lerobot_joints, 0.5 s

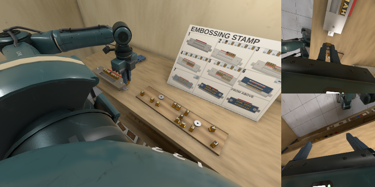R joints 40 113 -14 123 -59 103 -154, 260 -404 257, 0 0 -100, 0 100 0, 110. L joints 100 97 -99 123 90 -91 -54, 310 427 82, 0 -1 -100, 98 18 0, 13. Torso joints 334. Base. Head 49 47. Camera 81 61 441, 45 52 -73, 76 -65 0
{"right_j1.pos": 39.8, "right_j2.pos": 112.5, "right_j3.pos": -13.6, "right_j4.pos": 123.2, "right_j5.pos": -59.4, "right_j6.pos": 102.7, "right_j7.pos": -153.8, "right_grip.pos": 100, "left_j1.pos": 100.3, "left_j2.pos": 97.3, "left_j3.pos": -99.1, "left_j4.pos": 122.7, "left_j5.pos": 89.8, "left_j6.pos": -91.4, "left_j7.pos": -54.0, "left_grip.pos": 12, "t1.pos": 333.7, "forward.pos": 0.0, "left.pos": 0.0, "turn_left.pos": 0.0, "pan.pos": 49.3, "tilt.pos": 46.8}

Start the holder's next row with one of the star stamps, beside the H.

{"right_j1.pos": 39.9, "right_j2.pos": 112.5, "right_j3.pos": -13.8, "right_j4.pos": 123.3, "right_j5.pos": -59.5, "right_j6.pos": 102.6, "right_j7.pos": -153.8, "right_grip.pos": 100, "left_j1.pos": 100.7, "left_j2.pos": 105.8, "left_j3.pos": -100.6, "left_j4.pos": 111.8, "left_j5.pos": 87.2, "left_j6.pos": -90.9, "left_j7.pos": -74.4, "left_grip.pos": 0, "t1.pos": 334.3, "forward.pos": -0.1, "left.pos": 0.1, "turn_left.pos": 0.0, "pan.pos": 49.3, "tilt.pos": 46.8}
